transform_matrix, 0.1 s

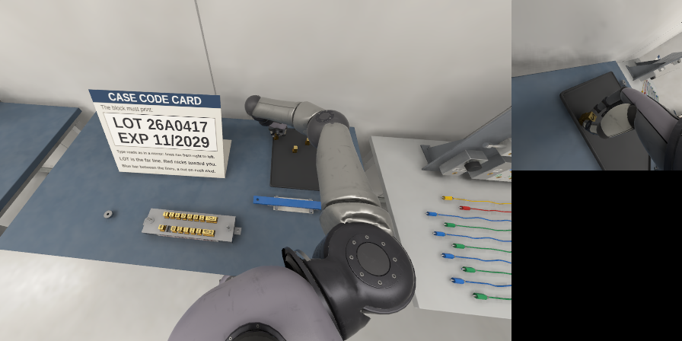R 563 -335 31, 0 0 -100, -26 -96 0, 4, tips 13 27 104, 13 50 106, 5 36 62, -9 34 55. Base. Head -25 59. Camera 112 -30 640, 46 -21 -86, -42 -91 0
matrix: 0.964 -0.265 0.003 0.563 -0.265 -0.964 0.001 -0.335 0.003 -0.002 -1.000 0.031; gripper: 0.004; thumb: 0.013 0.027 0.104; index: 0.013 0.050 0.106; middle: 0.005 0.036 0.062; ring: -0.009 0.034 0.055
base: 0.000 0.000 0.000
head: -0.429 1.037

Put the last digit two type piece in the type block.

matrix: 0.964 -0.264 0.003 0.563 -0.264 -0.964 0.002 -0.335 0.003 -0.003 -1.000 0.036; gripper: 0.001; thumb: 0.013 0.030 0.103; index: 0.014 0.045 0.104
